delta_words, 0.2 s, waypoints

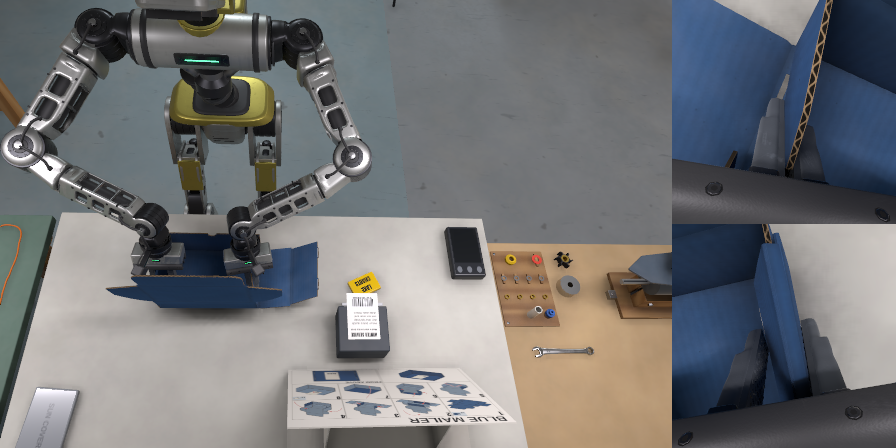R -319 1146 429, 1 94 -35, -100 0 -3, 27. L -104 1158 434, 11 92 -37, -98 3 -22, 2. Base. Camera 1176, 8 88 47, 100 -9 0

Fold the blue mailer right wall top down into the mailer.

R left 9 down 1 near 1 tipleft 1 close 8 L right 1 down 9 near 1 tipleft 1 close 2 B500500500
